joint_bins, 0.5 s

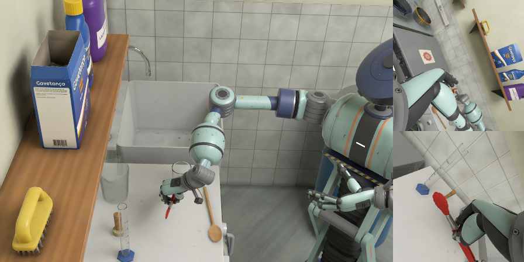R joints 95 51 -110 90 -126 92 -91, 585 -434 148, -23 -23 -95, 62 -78 4, 5, tips 15 36 124, 23 56 125, 6 56 125, -10 43 56. L joints 63 49 -29 122 95 -57 110, 472 73 515, -16 -99 0, -90 15 42, 96, tips 15 12 123, 21 -106 124, 4 -106 125, -13 -107 122. Torso joints 477. Camera 1533 575 1508, -58 -55 -60, -71 71 3

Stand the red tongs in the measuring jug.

151 165 152 123 133 107 125 0 128 128 128 128 128 128 128 128 128 128 128 128 128 128 128 128 128 128 128 255 128 128 128 128 128 128 128 128 128 128 128 128 128
